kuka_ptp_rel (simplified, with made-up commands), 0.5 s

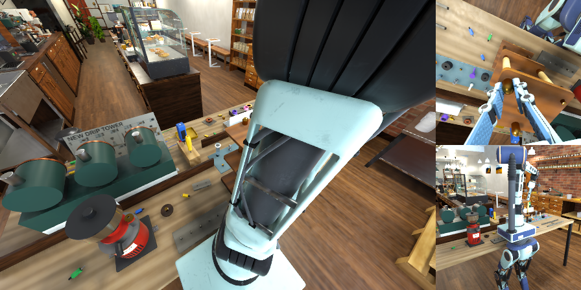R joints 50 0 -18 103 12 80 -108, 220 -317 398, 17 13 -98, -62 79 0, 21. Torso joints 384. Base. Head -32 45. Camera -11 92 723, 60 -37 -71, -52 -85 0

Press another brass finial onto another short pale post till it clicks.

PTP_REL {A1 0.04, A2 -0.06, A3 -0.06, A4 0.40, A5 0.08, A6 -0.34, A7 -0.19}
GRIP(33.7)
